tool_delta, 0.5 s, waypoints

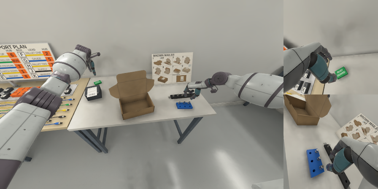R 387 557 537, 0 100 0, -73 0 68, 12, tips 21 35 153, 23 81 155, 9 54 90. L -465 484 797, 1 100 1, 58 0 -81, 61, tips 21 -17 153, 30 -99 154, 6 -99 154. Base. Head -7 45. Camera 1483, 0 71 71, 100 0 0

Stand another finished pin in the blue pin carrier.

R459560523500500500501t500499500i500500500m500500502 L501499502500500500501t500500500i500500500 B500500500
